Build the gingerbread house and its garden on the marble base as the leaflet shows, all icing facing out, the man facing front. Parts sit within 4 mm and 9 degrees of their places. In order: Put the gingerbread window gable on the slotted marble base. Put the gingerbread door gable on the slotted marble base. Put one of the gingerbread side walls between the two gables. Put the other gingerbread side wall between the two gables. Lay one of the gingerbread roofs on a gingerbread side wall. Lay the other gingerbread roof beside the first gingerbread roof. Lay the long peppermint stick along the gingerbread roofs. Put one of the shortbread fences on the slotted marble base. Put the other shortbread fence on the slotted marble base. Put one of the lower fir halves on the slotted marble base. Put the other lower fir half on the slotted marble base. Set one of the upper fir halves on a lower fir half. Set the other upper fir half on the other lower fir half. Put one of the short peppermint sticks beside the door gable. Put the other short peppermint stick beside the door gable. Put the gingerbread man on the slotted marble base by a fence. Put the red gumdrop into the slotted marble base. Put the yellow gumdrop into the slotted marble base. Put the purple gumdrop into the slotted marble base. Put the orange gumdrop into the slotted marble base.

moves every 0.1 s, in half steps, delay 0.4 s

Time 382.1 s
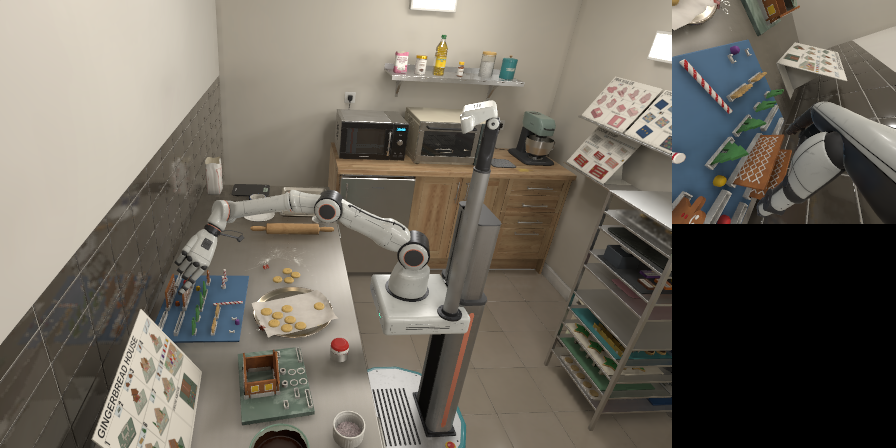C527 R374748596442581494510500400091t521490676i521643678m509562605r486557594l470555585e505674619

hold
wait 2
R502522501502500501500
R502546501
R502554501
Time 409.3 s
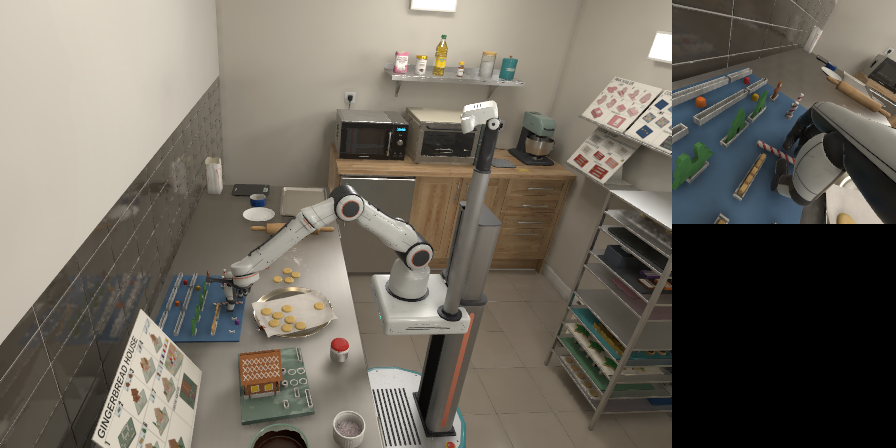C527 R413773593482598501478495597006t524547654i525586657m509562605r486557594l470556584e519654587

Rt500503500i500495500
Rt500504500i500495500
Rt500499500i500499500
Rt500502499i500498498m499500499r500501498l501500499
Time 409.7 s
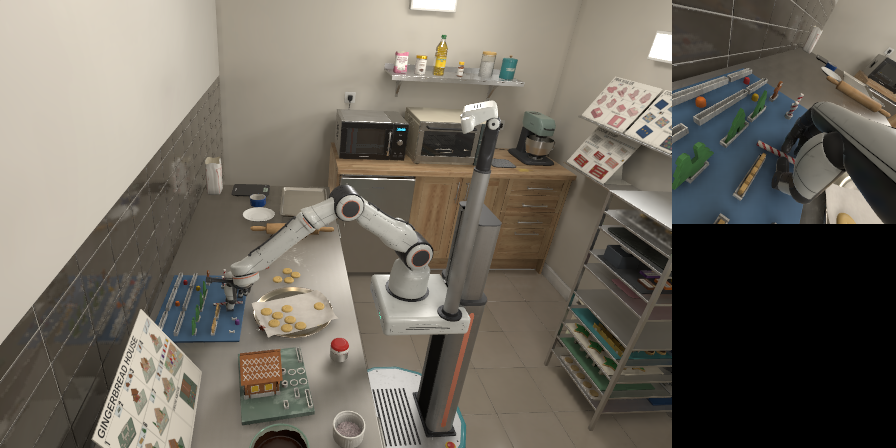C527 R413773593482598501478495597000t524550655i526580657m509562605r486557594l470556584e519654587

R502498501i501497497m500500495r500500496l501501496
R503478499t501504499i501496498r500500496
R507454494m500500495r500500496l501501496
R514432475m500500496r500500496l500501497
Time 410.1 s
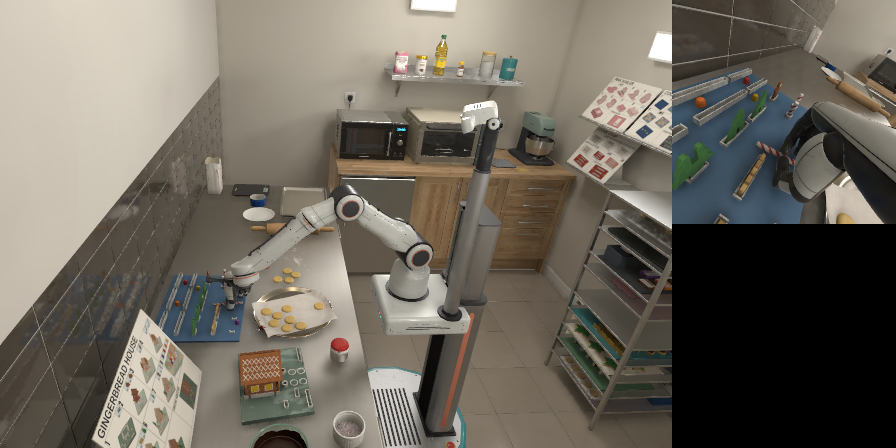C527 R413773593482598501478495597000t524551654i526578657m509562605r486557593l470556584e519654587

R523426458m500500496r500500496l500501497
R534432436t500504498m500500496r500501496l500501497
R542446422m500500496r500501496l500501497
R548456412
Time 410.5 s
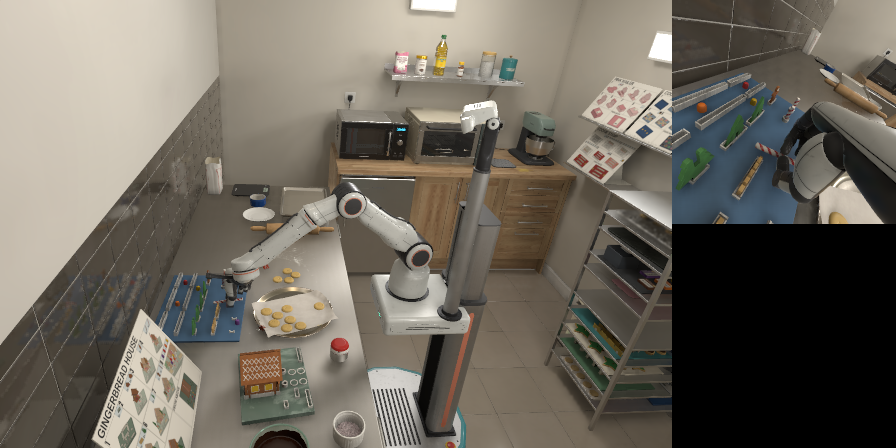C527 R415765591482598501478495597000t525552655i527577656m509562598r486557588l470557579e522650587

R551462410m500501497r499501498l500501498
R554464408
R554468408498498499500r499502498
R554470408
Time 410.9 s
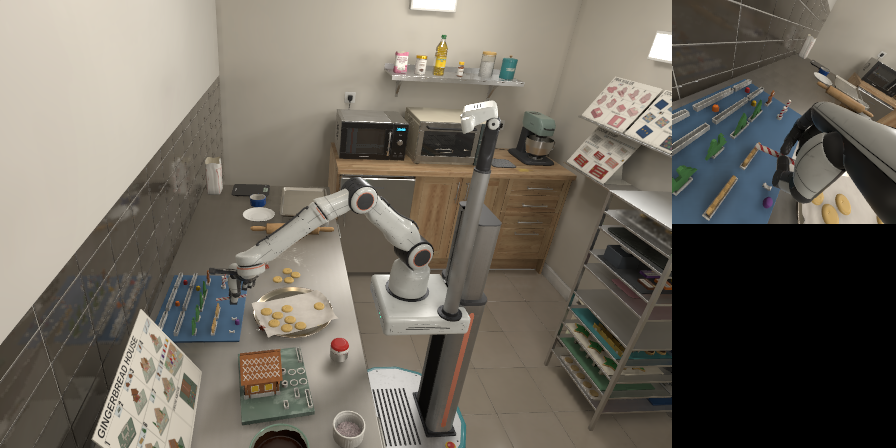C527 R423752574482598501478495597000t525552655i527577657m509562594r486558583l469558575e530644582

R554472408
R552472407
R553476405499498497500
R550478406
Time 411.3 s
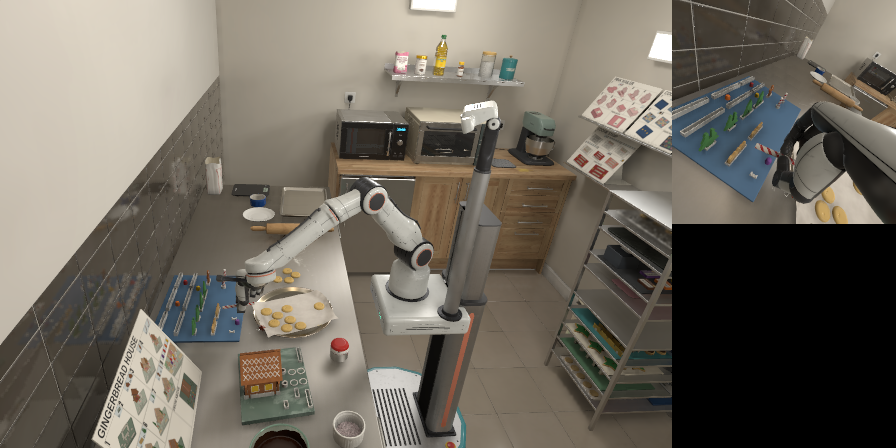C527 R434745554481598501477495597000t525552655i527577657m509563592r485559582l469559574e537642575

R550480406
R549482403
R548486401
R544490401
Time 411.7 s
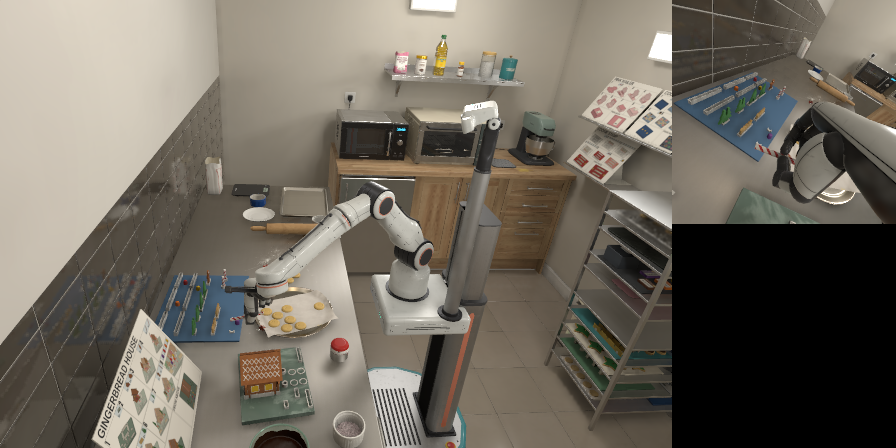C527 R444741536482598501477495597000t524553654i527577657m509563592r485560581l469559574e541643569

R539494403
R531500418
R522504440498498499500
R511502468
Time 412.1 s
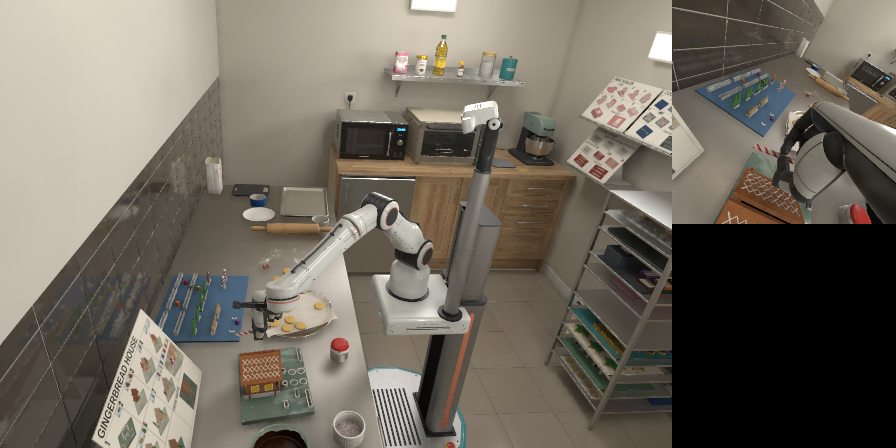C527 R454737514482598501477495597000t524553654i527577657m509563592r485560581l469559574e543647560

hold
hold
Rt500503499i500498499m500500501r500500501l501499501
Rm500500502r500500502l501499502
